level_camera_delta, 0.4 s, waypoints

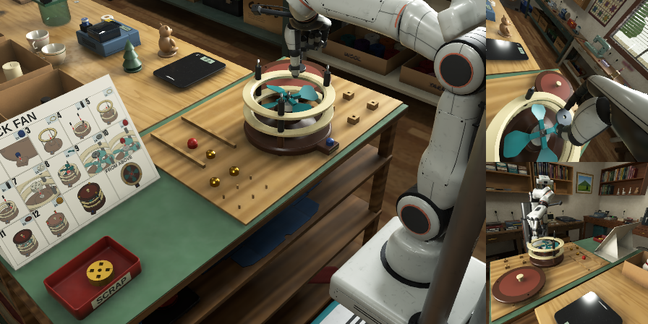R 130 674 1276, -1 100 3, 22 -2 98, 24, tips 21 35 176, 22 97 178, 9 64 89, -14 61 79, -31 59 72. Base. Camera 883, -2 62 78, 100 3 0

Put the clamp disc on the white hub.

R497528460498509499485t501507499i501493498m500500500r500500500l501500500 B500500500
